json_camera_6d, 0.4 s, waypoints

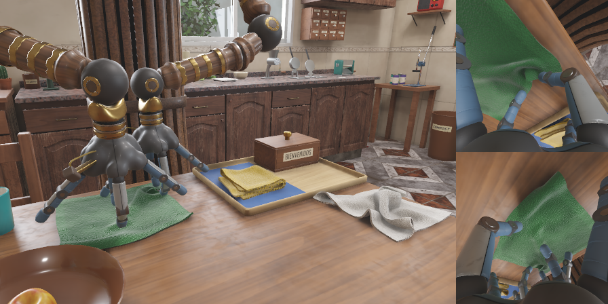R -242 126 697, -6 90 43, -42 -41 80, 61, tips 0 -41 179, 146 0 157, 0 40 178, -146 0 158. L -194 94 893, 4 95 32, -50 -26 83, 45, tips 0 32 179, 146 0 157, 0 -32 179, -145 0 158. Base. Camera 389, 0 -95 -30
{"right": {"position": [-0.242, 0.126, 0.697], "rotation": [-0.903, 0.132, -0.409, -0.425, -0.415, 0.805], "gripper": 0.061, "thumb": [0.000, -0.041, 0.179], "index": [0.146, 0.000, 0.157], "middle": [0.000, 0.040, 0.178], "ring": [-0.146, 0.000, 0.158]}, "left": {"position": [-0.194, 0.094, 0.893], "rotation": [-0.867, 0.194, -0.459, -0.497, -0.260, 0.828], "gripper": 0.045, "thumb": [0.000, 0.032, 0.179], "index": [0.146, 0.000, 0.157], "middle": [0.000, -0.032, 0.179], "ring": [-0.145, 0.000, 0.158]}, "base": [0.000, 0.000, 0.000]}

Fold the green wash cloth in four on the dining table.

{"right": {"position": [-0.242, 0.126, 0.697], "rotation": [-0.903, 0.132, -0.409, -0.425, -0.415, 0.805], "gripper": 0.061, "thumb": [0.000, -0.041, 0.179], "index": [0.146, 0.000, 0.158], "middle": [0.000, 0.040, 0.178], "ring": [-0.146, 0.000, 0.157]}, "left": {"position": [-0.196, 0.107, 0.898], "rotation": [-0.867, 0.193, -0.459, -0.496, -0.260, 0.829], "gripper": 0.045, "thumb": [0.000, 0.032, 0.178], "index": [0.146, 0.000, 0.157], "middle": [0.000, -0.033, 0.179], "ring": [-0.146, 0.000, 0.158]}, "base": [0.000, 0.000, 0.000]}
